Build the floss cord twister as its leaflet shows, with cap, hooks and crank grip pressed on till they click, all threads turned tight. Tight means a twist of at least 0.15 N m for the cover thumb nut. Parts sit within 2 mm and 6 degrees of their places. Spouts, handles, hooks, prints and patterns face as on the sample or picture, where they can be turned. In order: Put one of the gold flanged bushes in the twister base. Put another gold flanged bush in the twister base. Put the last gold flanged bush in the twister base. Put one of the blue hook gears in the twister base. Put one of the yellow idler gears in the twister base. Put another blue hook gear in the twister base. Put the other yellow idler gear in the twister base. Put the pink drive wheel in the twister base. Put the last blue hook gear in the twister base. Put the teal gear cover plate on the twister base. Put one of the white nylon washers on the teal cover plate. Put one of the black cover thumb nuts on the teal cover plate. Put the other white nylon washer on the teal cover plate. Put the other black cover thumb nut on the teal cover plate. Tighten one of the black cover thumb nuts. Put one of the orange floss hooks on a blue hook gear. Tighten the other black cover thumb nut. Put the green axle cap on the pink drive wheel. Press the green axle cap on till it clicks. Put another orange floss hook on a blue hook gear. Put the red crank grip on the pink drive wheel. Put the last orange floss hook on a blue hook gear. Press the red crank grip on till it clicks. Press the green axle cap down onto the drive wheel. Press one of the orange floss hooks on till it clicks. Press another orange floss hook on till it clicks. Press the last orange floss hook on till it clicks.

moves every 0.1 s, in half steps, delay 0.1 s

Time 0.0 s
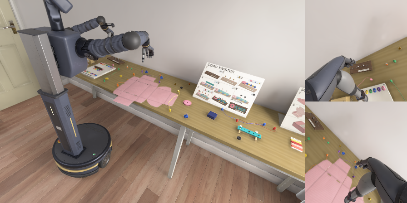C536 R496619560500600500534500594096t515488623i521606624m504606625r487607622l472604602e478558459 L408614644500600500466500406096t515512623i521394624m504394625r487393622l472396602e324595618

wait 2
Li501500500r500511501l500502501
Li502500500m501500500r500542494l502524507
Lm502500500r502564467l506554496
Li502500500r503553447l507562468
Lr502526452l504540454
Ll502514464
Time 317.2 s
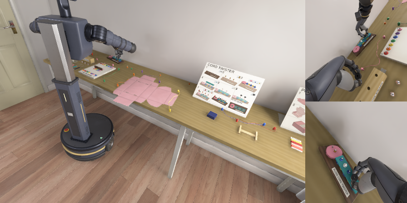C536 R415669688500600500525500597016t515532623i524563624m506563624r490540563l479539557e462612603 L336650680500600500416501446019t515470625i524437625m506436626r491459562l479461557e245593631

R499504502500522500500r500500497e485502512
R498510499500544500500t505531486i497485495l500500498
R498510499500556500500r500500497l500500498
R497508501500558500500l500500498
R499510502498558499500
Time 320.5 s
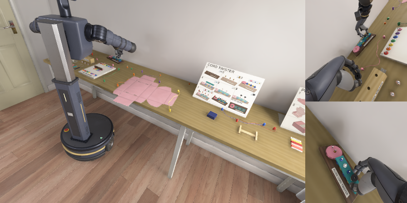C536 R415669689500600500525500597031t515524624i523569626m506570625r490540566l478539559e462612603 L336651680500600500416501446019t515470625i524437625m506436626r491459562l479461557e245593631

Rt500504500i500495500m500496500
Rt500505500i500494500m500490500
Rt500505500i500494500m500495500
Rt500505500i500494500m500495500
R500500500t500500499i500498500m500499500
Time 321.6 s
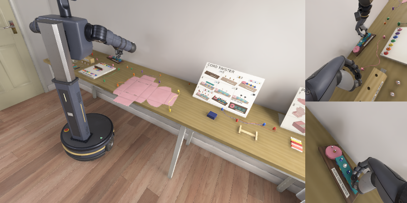C536 R415669689500600500531500595016t514531624i523561625m506562625r491540562l479539556e460613604 L336650680500600500416501446019t515470625i524437625m506436626r491459562l479461557e245593631

R498512499500556500500t506533486i498484494r500500497l500501498
R498510499498558499500t506531487i498485495m499484493r500500497l500500498e456514526
R500510500498558499500t507530488i498486495l500500498e455510528
R500510500498554499500t508528489i497487495m499485493r499501498l500501498
R501510498498536499500t507527490i497489496m499486494r499501498l500501498
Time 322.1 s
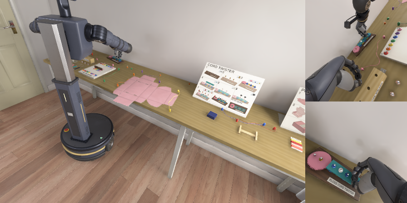C536 R414669689500600500573500568015t511531623i524559625m506562625r491540558l479540553e449616610 L336651680500600500416501446019t515470625i524437625m506436626r491459562l479461557e245593631

Rt508525491i497490497
Rt509524491m500487494r500501499l500501499
hold
Rt509523492i498490496r500502499
R501508498m501488495
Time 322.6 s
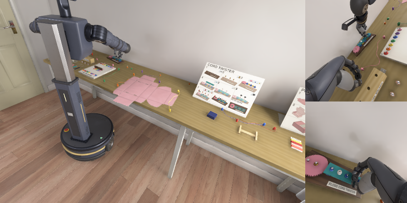C536 R414669689500600500577500564015t513531624i523560625m505562625r490542557l478542551e448616611 L336650680500600500416501446019t515470625i524437625m506436626r491459562l479461557e245593631

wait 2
Rt507525491i498489496m499487494
Rt506520493i498491497m499489495
R501504498t502508498i499497499m500496499
R501498498t500499500i500501500m501501500
Rt500498500i500502500m500502500
Rt500497500i500503500m500503500
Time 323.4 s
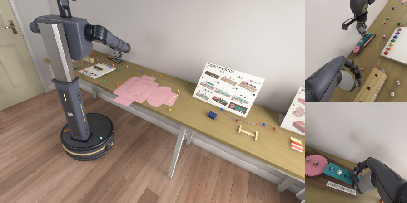C536 R415669689500600500577500564020t513529624i524562625m507564625r490542556l478542551e448616611 L336651680500600500416500446019t515470625i524437625m506436626r491459562l479461557e245593631

Rt500496500i500504500m500504500
Rt501495500i500506500m500505500r500498503l500500502
Rt501497500r500498506l500499503
Rr500498506l500499503
R500498500r500500503l501498506
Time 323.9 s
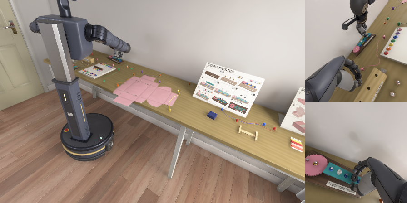C536 R415669689500600500577500564030t514524624i524569625m507569625r490540561l478541554e448616611 L336650680500600500416501446019t515470625i524437625m506436626r491459562l479461557e245593631

R500498500500496500500i500501500r500500502
R498498499500468500500r500500502
R499498497500436500500
R501498498502418501500r500500502l500500501e565478464
R503500499502418501500r500500502
